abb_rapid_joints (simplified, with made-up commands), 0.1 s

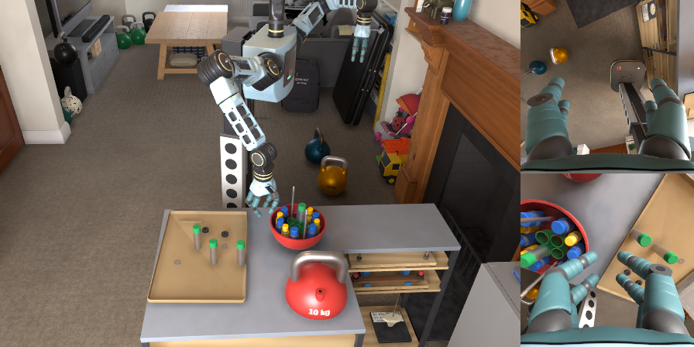R joints 40 123 -90 112 -76 41 -64, 177 -565 209, 0 1 -100, -70 -72 -1, 26, tips 18 -21 131, 19 21 131, -19 21 131, -19 -20 131. L joints 150 67 -125 119 120 -99 138, 367 271 506, 0 0 -100, 0 -100 0, 112, tips 19 66 131, 19 -66 131, -19 -66 131, -19 66 131. Torso joints 771. Base. Camera 504 -1710 1158, -24 80 -56, 96 30 2
T_ROB_R: MoveAbsJ [39.8,123.3,-90.3,112.2,-76.0,40.7,-63.8], v10, fine, tool0;
T_ROB_R: g_MoveTo 26.1;
T_ROB_R: Set_thumb [18.3,-21.0,131.0];
T_ROB_R: Set_index [18.6,21.3,131.0];
T_ROB_R: Set_middle [-18.6,20.8,130.9];
T_ROB_R: Set_ring [-18.6,-20.5,130.7];
T_ROB_L: MoveAbsJ [150.4,66.5,-124.6,119.4,119.6,-99.0,138.2], v10, fine, tool0;
T_ROB_L: g_MoveTo 111.7;
T_ROB_L: Set_thumb [18.6,66.1,131.0];
T_ROB_L: Set_index [18.6,-66.1,131.0];
T_ROB_L: Set_middle [-18.6,-66.1,131.0];
T_ROB_L: Set_ring [-18.6,66.1,131.0];
Set_torso [770.6];
Set_base [0.0,0.0,0.0];

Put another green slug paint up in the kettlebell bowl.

T_ROB_R: MoveAbsJ [42.7,117.1,-101.1,99.7,-69.2,35.0,-75.0], v500, fine, tool0;
T_ROB_R: g_MoveTo 25.8;
T_ROB_R: Set_thumb [18.3,-21.1,130.9];
T_ROB_R: Set_index [18.6,21.4,131.0];
T_ROB_R: Set_middle [-18.6,20.9,130.8];
T_ROB_R: Set_ring [-18.6,-20.1,130.6];
T_ROB_L: MoveAbsJ [150.4,66.5,-124.6,119.4,119.6,-99.1,138.2], v10, fine, tool0;
Set_base [0.1,0.1,0.0];
